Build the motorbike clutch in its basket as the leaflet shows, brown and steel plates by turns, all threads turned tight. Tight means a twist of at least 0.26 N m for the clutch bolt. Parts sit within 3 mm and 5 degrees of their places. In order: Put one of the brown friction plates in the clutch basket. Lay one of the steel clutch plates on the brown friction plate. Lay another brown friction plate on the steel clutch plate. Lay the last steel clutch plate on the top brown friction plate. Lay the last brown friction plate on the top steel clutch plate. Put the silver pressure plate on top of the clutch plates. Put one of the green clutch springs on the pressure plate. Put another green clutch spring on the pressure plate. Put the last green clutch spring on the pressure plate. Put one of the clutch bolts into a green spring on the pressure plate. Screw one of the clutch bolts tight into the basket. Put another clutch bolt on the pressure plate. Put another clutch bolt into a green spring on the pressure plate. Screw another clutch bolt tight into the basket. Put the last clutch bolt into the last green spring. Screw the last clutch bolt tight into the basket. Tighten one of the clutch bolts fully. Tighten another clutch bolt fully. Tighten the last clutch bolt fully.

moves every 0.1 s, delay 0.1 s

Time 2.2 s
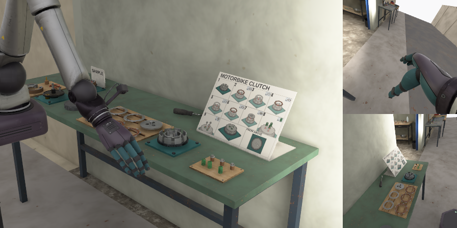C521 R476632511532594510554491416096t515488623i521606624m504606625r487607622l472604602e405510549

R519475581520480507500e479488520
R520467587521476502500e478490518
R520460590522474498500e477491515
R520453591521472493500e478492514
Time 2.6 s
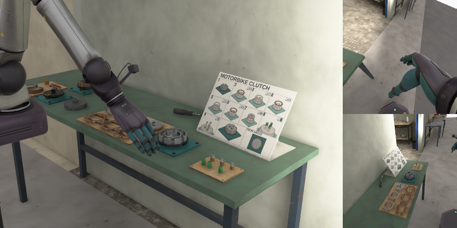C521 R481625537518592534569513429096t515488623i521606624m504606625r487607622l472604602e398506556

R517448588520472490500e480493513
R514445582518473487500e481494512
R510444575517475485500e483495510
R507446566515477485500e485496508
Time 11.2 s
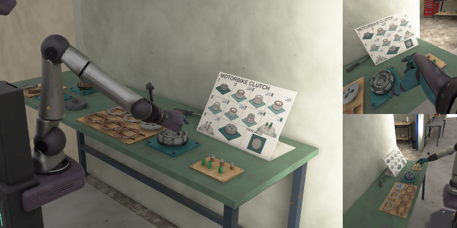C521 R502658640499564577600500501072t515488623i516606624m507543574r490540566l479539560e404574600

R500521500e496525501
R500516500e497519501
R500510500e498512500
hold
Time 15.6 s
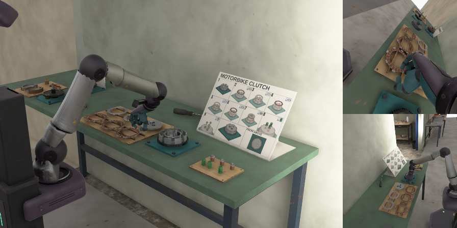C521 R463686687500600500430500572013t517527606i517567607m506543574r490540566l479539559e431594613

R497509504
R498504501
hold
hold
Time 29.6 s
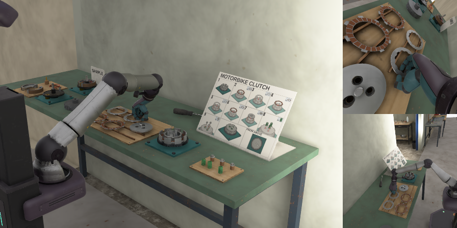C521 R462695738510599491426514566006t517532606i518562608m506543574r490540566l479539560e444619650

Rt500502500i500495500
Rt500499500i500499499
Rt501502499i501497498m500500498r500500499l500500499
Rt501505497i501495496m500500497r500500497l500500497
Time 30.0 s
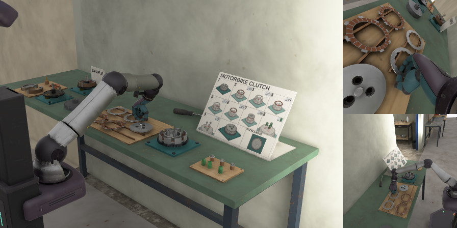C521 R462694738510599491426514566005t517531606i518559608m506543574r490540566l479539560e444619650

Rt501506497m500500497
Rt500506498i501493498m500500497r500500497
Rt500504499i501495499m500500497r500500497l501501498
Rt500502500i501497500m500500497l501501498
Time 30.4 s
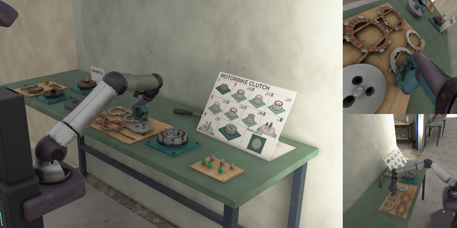C521 R462694738510599491426514566002t518534605i518558607m506544570r490540563l479539557e444619650

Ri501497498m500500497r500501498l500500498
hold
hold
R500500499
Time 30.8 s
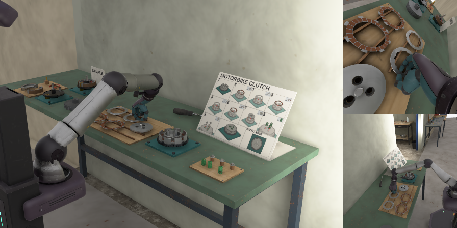C521 R462694738510599491426514566002t518534606i519558608m506544567r490541560l479540555e444619650

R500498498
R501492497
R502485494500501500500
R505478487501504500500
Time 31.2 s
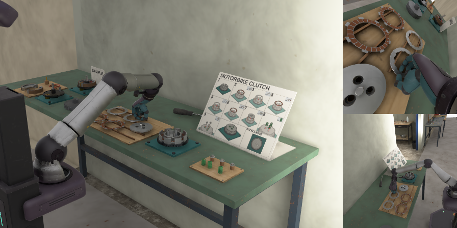C521 R462693737510599491426514566002t518533606i519558607m506544567r490541560l479540555e444619649

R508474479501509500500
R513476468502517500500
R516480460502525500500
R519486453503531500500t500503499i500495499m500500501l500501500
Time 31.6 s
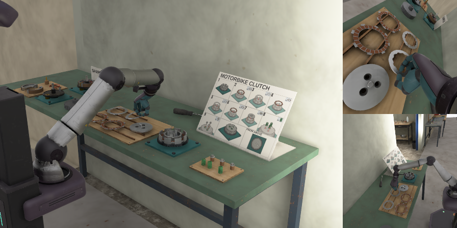C521 R465685731509599491434513574002t518534606i519558608m506544567r490541560l479540555e442613643

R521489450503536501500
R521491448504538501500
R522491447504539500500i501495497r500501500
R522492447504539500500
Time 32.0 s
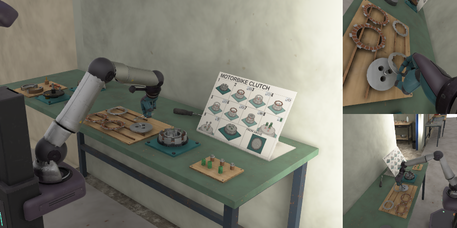C521 R472682715505600492468510594002t518534606i518558609m506544568r490541560l478541555e436600628

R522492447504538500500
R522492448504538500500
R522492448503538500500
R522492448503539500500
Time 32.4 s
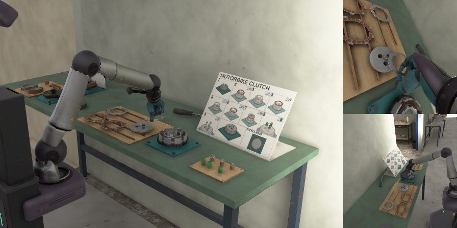C521 R479679698502600495510505599002t518534606i518558609m506544568r490542560l478541555e424591617

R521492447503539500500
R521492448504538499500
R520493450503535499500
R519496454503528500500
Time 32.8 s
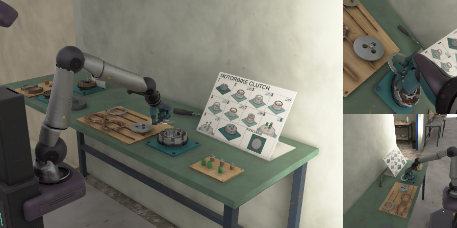C521 R487676682500600498551502586002t518534606i518558609m506544568r490542560l478541555e412586611

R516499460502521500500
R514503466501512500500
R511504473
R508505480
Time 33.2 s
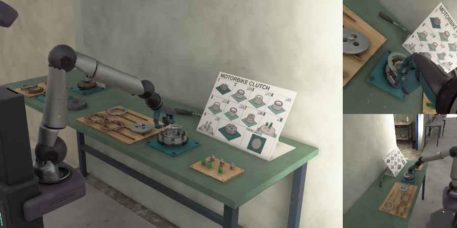C521 R492676669500600500569500572002t518534606i518558609m506544568r490542560l478541555e406585609

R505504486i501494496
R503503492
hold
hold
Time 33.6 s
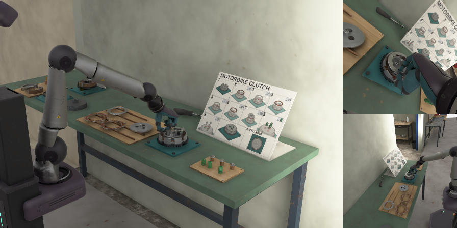C521 R494677665500600500570500572002t518534606i518558609m506544568r490542560l478541555e407585608

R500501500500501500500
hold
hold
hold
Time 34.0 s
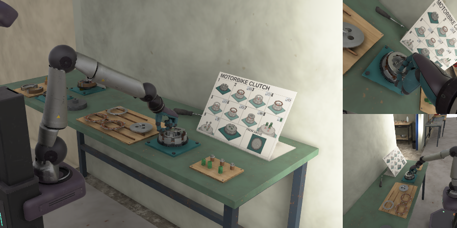C521 R494677665500600500570500571002t518534606i518558609m506544568r490542560l478541555e407585608

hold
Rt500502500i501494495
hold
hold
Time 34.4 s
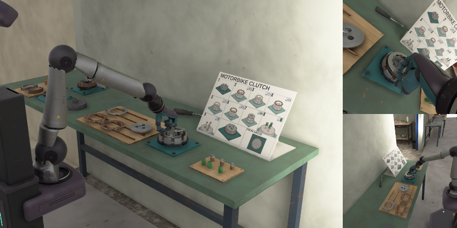C521 R494677665500600500570500571002t518534606i518558609m506544568r490542560l478541555e407585608

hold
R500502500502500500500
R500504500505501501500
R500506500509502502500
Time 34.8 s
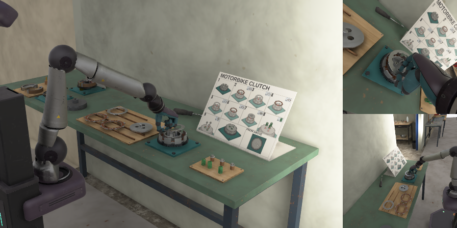C521 R494677665500600501570499571002t518533607i518558608m506544568r490542560l478541555e407585608

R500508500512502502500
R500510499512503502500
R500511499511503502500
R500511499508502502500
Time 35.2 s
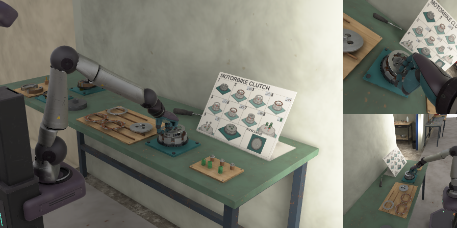C521 R494679665498599513572493569002t518533607i518558608m506544568r490542560l478541555e409585606

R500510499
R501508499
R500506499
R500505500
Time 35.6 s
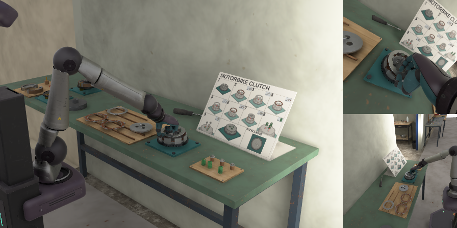C521 R494682665496598518573490567002t518533607i518558608m506544568r490542560l478541555e411586605

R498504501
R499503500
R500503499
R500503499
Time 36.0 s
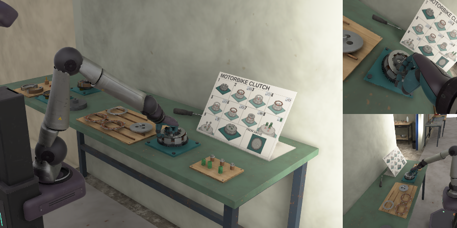C521 R494683666496598518573490567002t518533607i518558608m506544568r490542560l478541555e412586605

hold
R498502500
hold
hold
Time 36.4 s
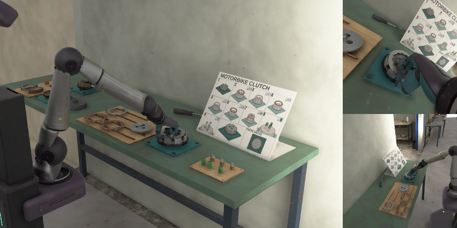C521 R494684665496598518573490567002t517533607i518558608m506544568r490542560l478541555e413586605

hold
R499501499t500502499i500497498
R499501498t501500500i500499500
Rt500497501i500502500
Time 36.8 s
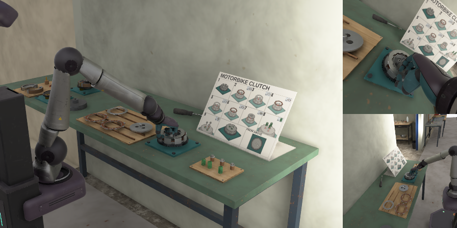C521 R494684665496598518573490567002t517534606i518558608m506544568r490542560l478541555e412586605

R499500499t500495502i499504500
R500497499t500493501i499509499m500500502r500500501l500500501
R500492499t500495499i499509499r500499503l500499503
R500482499t500498499m500500505r500499504l501498503
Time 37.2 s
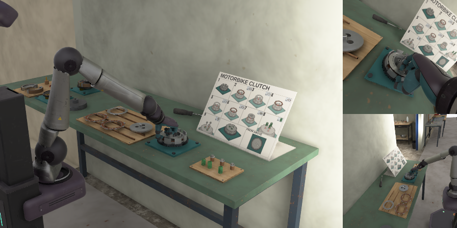C521 R493684665496598518573490567011t517528608i518564608m506543569r490542561l478541555e412586605

R500474500t500501499i500501500r500498503l501499503
R499472500m500500504r500500502
R499476500i500498500r500500502l500500502
R500485499
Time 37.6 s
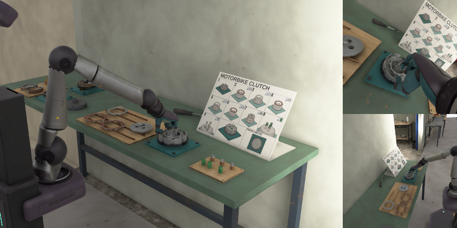C521 R493676665497598518573490567013t517528606i517567608m506543573r490540565l479539558e408585605

hold
R500498500
hold
hold
